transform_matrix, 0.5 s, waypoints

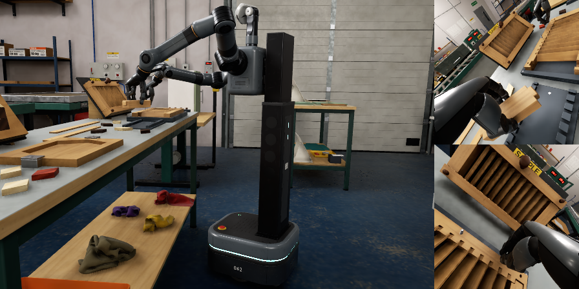R 662 100 930, -10 -5 -99, 92 38 -11, 0, tips 17 40 123, 24 51 125, 6 49 124, -13 41 61. L 394 523 965, 0 0 -100, -99 13 0, 38, tips 17 -20 124, 26 -74 125, 6 -74 124, -14 -43 56. Base. Camera -727 1844 1051, 46 -87 -17, -88 -47 2
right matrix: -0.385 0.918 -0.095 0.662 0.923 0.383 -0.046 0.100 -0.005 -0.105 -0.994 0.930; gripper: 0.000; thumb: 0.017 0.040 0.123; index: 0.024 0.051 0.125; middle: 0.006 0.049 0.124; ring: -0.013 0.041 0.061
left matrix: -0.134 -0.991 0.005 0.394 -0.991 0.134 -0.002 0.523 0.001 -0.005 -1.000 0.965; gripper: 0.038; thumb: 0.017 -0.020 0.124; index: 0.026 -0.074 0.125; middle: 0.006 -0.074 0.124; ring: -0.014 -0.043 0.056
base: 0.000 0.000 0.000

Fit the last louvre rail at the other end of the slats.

right matrix: -0.385 0.918 -0.095 0.662 0.923 0.382 -0.045 0.100 -0.005 -0.105 -0.994 0.931; thumb: 0.017 0.043 0.122; index: 0.024 0.049 0.124
left matrix: -0.661 -0.750 0.004 0.433 -0.750 0.661 0.003 0.412 -0.005 -0.001 -1.000 0.965; gripper: 0.024; thumb: 0.024 -0.066 0.104; index: 0.024 -0.048 0.117; middle: 0.006 -0.051 0.115; ring: -0.013 -0.043 0.056
